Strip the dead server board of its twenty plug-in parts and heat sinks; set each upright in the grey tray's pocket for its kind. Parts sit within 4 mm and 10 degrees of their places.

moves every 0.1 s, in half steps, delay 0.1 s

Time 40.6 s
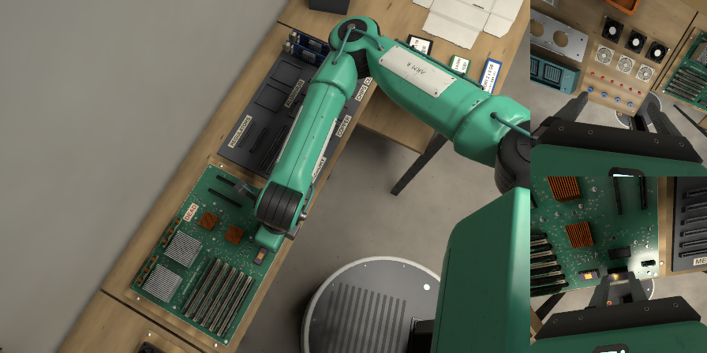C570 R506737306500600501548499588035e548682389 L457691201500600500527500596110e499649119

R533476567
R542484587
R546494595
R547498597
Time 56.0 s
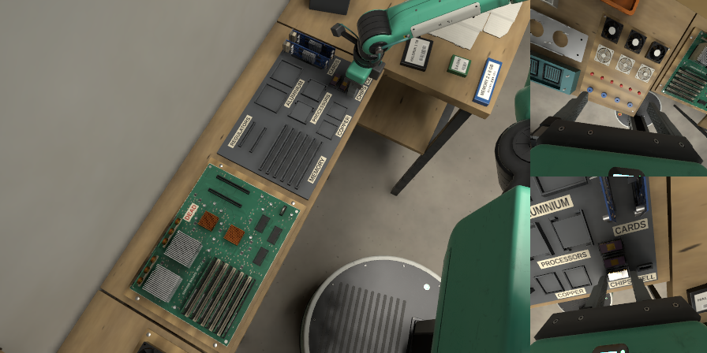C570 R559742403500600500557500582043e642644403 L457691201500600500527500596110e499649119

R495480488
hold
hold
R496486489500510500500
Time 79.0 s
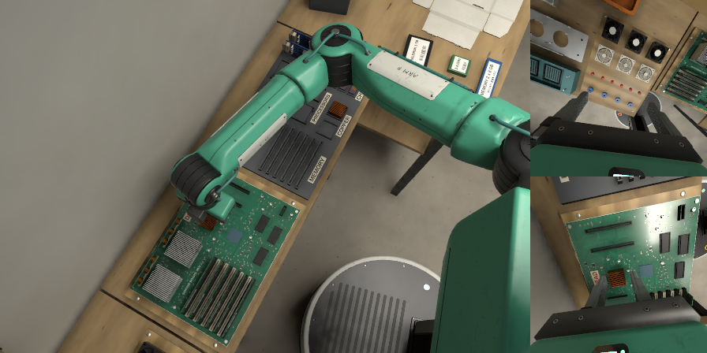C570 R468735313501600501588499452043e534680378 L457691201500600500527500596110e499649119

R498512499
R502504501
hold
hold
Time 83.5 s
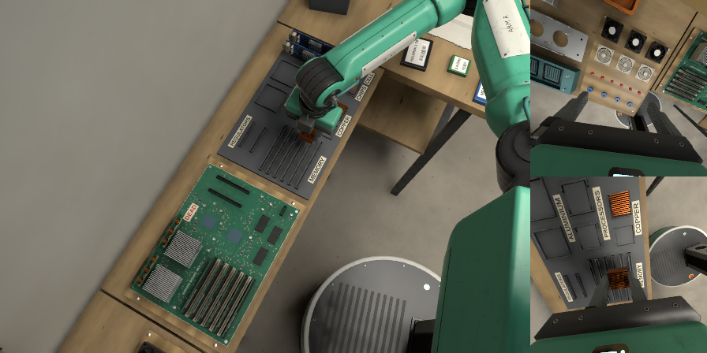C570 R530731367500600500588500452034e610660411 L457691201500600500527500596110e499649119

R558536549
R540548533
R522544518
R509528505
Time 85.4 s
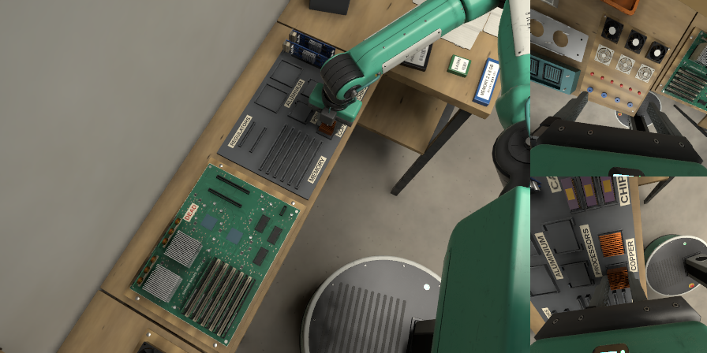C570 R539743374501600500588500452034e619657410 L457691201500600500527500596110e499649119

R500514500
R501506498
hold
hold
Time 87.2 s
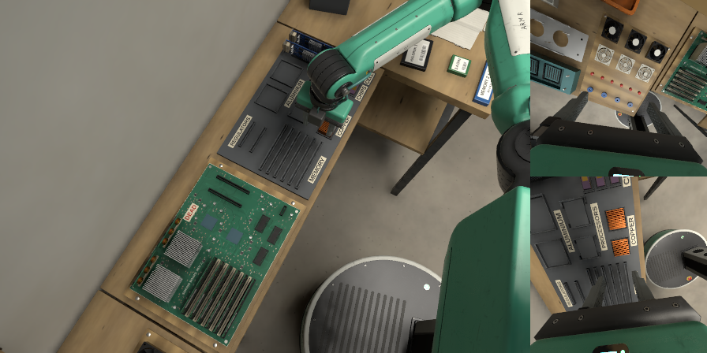C570 R529728365500600500588500452060e611659411 L457691201499600500527500596110e499649119

R428498427
R428498427
R428498430
R428498430
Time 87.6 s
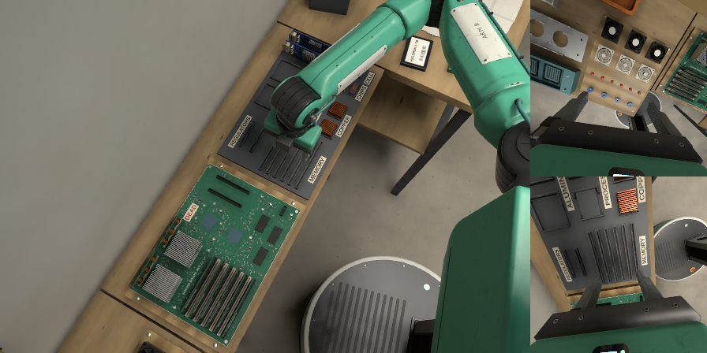C570 R510727347501600500588500452066e581670407 L457691201500600500527500596110e499649119

R427498429e393520463
R427498429
R425498427
R427498429
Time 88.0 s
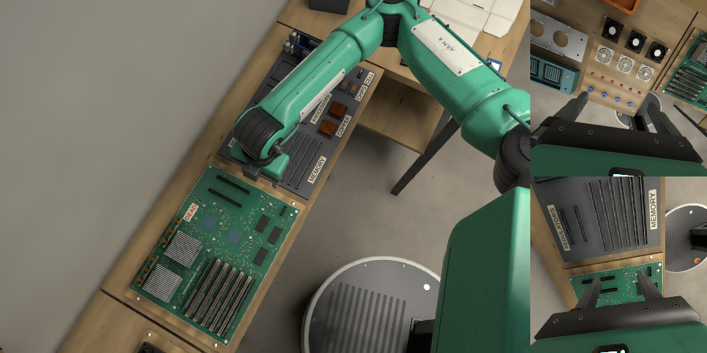C570 R495727333501600500588499452066e563673400 L457691201500600500527500596110e499649119

R427498429
R428500430
R427498431
R425498430
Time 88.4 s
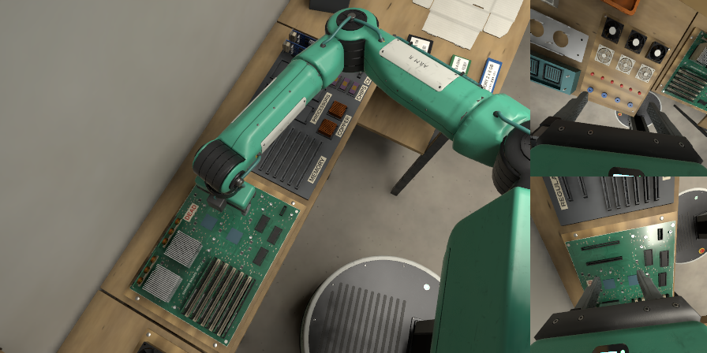C570 R478728318501600500588499452066e543677388 L457691201500600500527500596110e499649119

R427498429
R431500432
R436504439
R446508450
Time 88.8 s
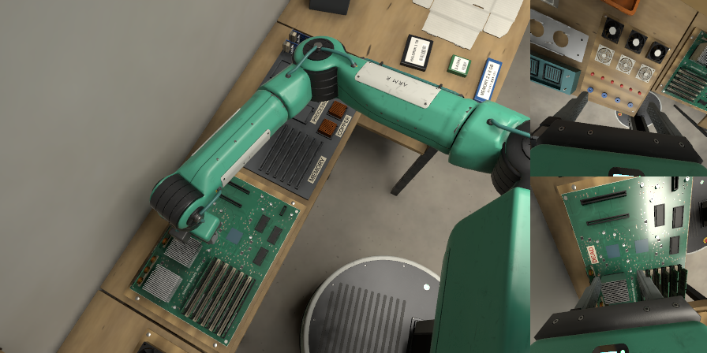C570 R460728301501600500588499452066e524677368 L457691201500600500527500596110e499649119

R466512466
R483512483
R495508496
hold
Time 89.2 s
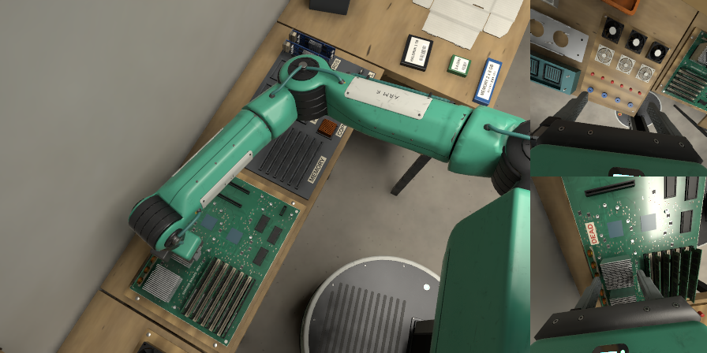C570 R455731295501600500588499452066e520678361 L457691201500600500527500596110e499649119

R502498501
hold
hold
hold
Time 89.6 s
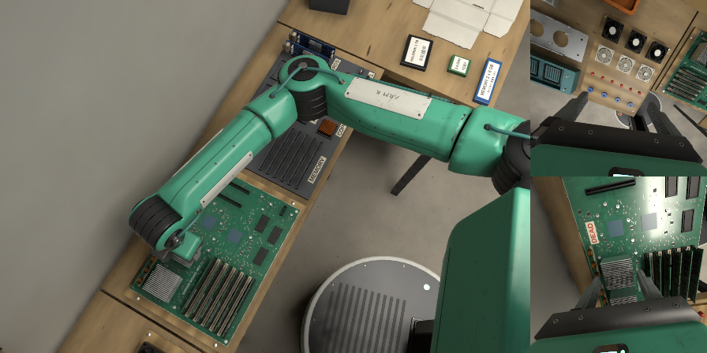C570 R455731295500600500588500452066e520678361 L457691201500600500527500596110e499649119

R505498504
hold
R503498503
hold
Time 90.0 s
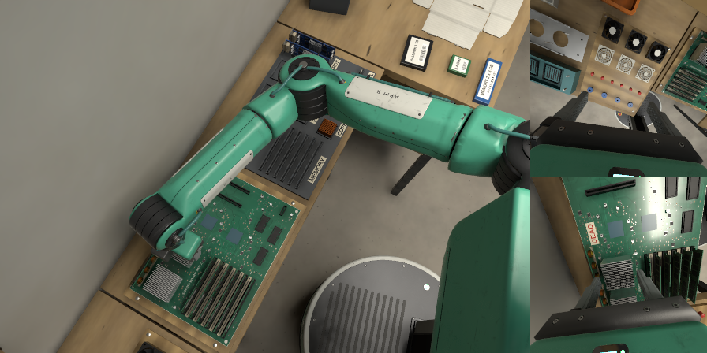C570 R455731296500600500588500452066e521678362 L457691201500600500527500596110e499649119

hold
R502512501
R502526501
R503526503
R503518503
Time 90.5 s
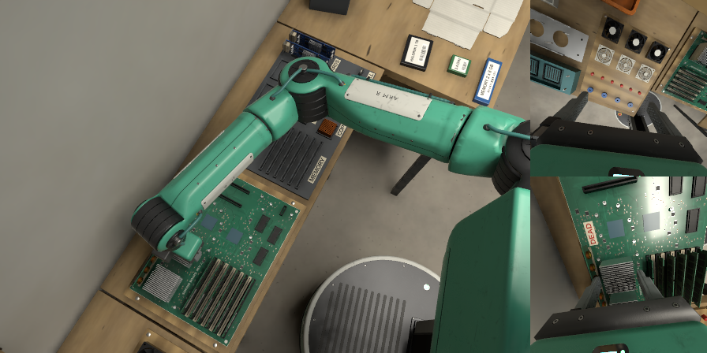C570 R455735296500600500588500452066e521680361 L457691201500600500527500596110e499649119

hold
R503502500
R502498501500500500460
R502498501500500500460
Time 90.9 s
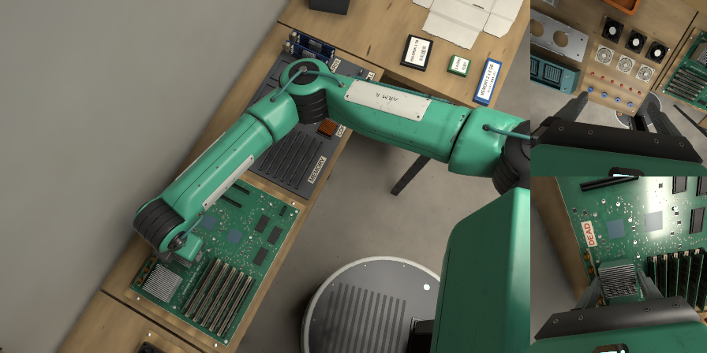C570 R455736296501600500588500452066e521680361 L457691201500600500527500596110e499649119

R502498501500500500460
R502498501500500500490
R502498501502500501490
R502498501500500500490
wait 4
R502494501
R502490501
R502486501
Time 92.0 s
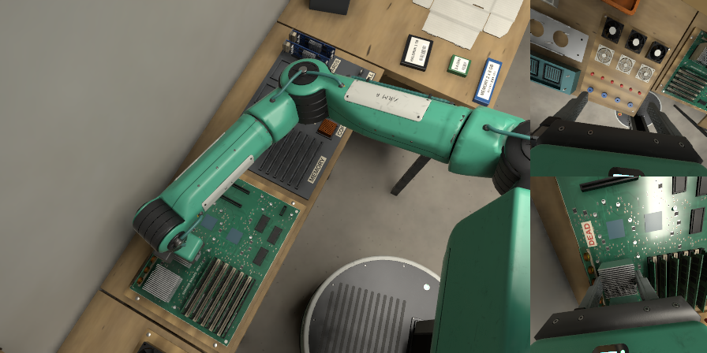C570 R455736296501600500588499452057e521680361 L457691201500600500527500596110e499649119

R502480501
R503472500
R505458504
R514448524
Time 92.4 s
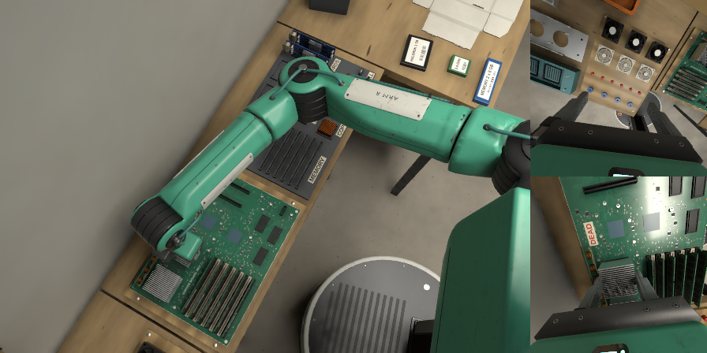C570 R455733296501600500588499452057e521679361 L457691201500600500527500596110e499649119

R526448547
R536464572
R544482588
R548492595500500500500
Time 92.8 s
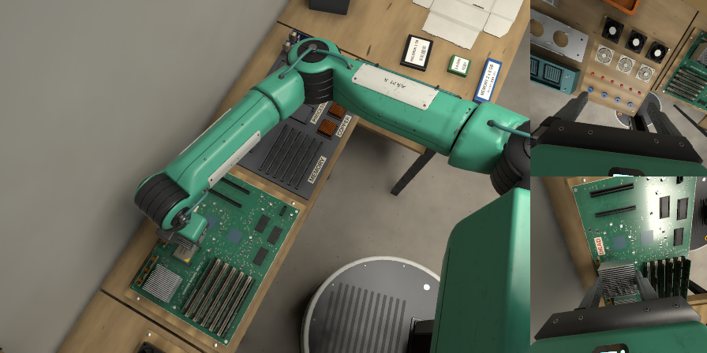C570 R459723305500600500588500452057e525674370 L457691201500600500527500596110e499649119

R548496595
R548498595
R548498595
R548498595
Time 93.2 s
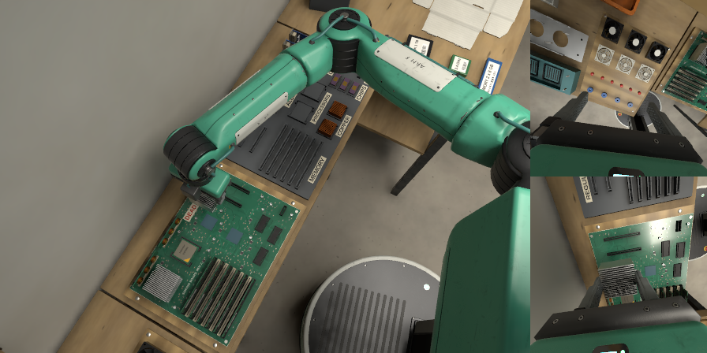C570 R470722326500600500588500452057e540673386 L457691201500600500527500596110e499649119

R550498593
R548498595
R547498594
R548498592
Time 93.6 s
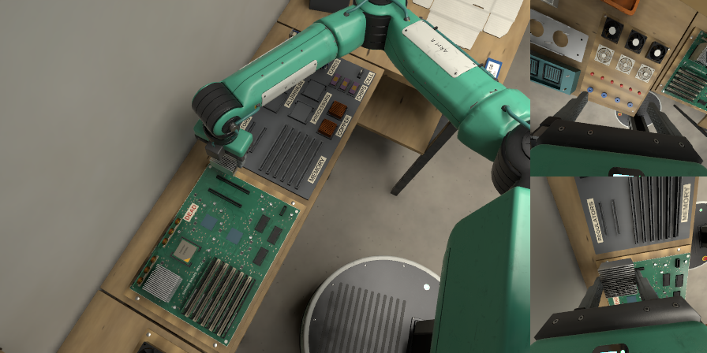C570 R480722347500600500588500452057e558671398 L457691201500600500527500596110e499649119

R548498592
R548498595
R547498594
R547498594
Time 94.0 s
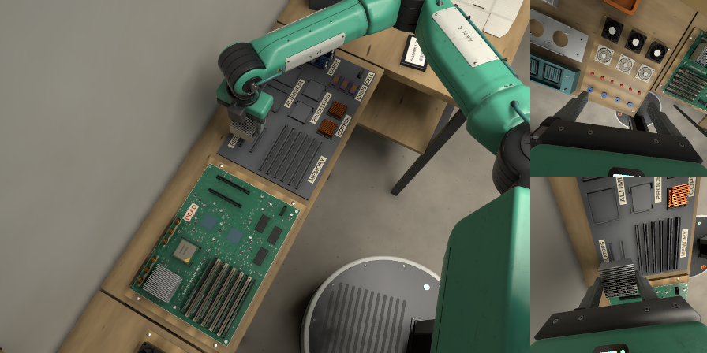C570 R491722368500600500588500452057e576668406 L457691201500600500527500596110e499649119

R548498595
R548498595
R547496594
R548498592
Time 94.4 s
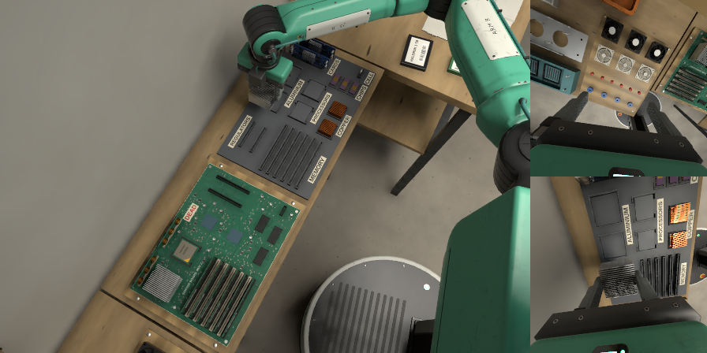C570 R501722389501600500588500452057e592664410 L457691201500600500527500596110e499649119

R548500592
R543502586
R536504569
R525508545
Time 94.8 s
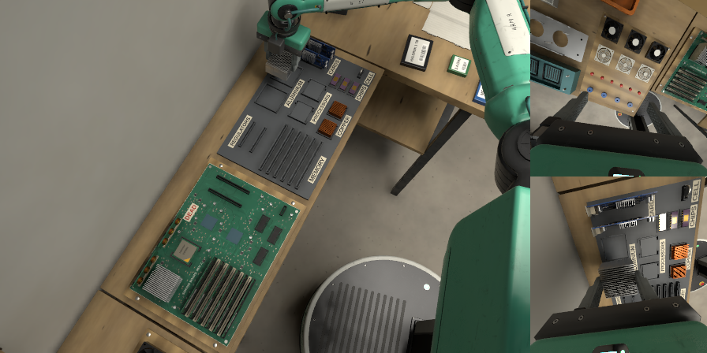C570 R512723411500600500588499452057e605660411 L457691201500600500527500596110e499649119

R514510524
R506506508e497496500
Re497496500
hold
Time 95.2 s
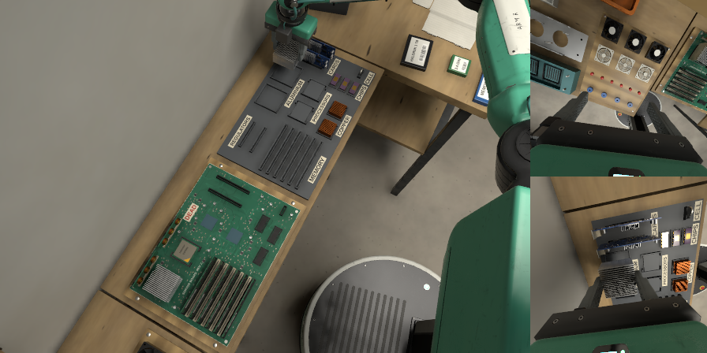C570 R515726416501600500588499452057e607660411 L457691201500600500527500596110e499649119

hold
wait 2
R500496497
hold
R501498496
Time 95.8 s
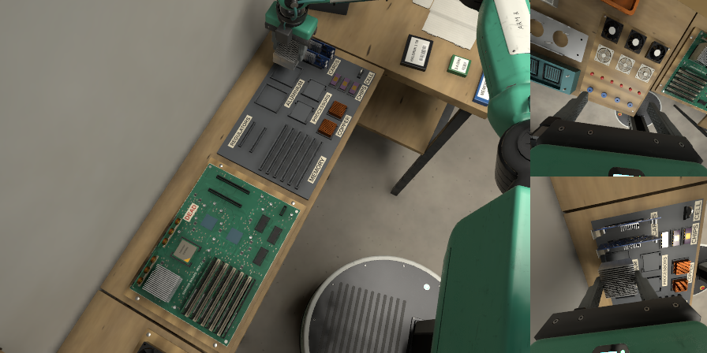C570 R514725416501600500588500452057e607659411 L457691201500600500527500596110e499649119

hold
hold
hold
R501518498
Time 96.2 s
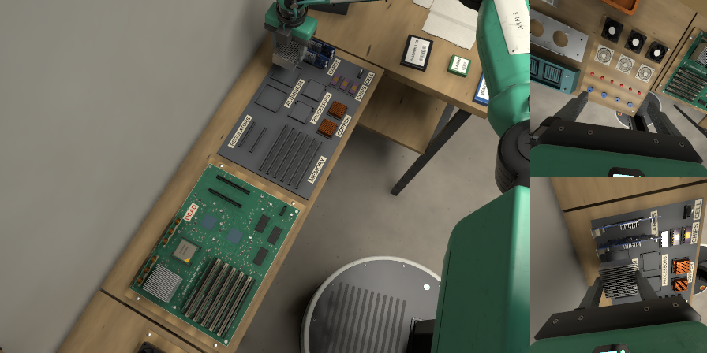C570 R514725416501600500588500452057e607659411 L457691201500600500527500596110e499649119

R501540498
R501556498
R500560500
R501546498
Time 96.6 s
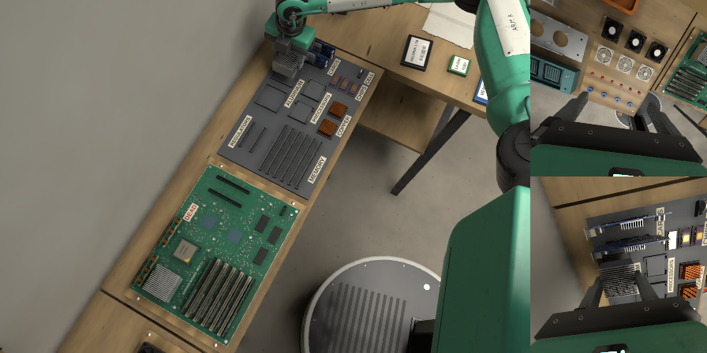C570 R514735416501600500588499452057e605661411 L457691201500600500527500596110e499649119

R503528500
R501516498
R503512497
hold
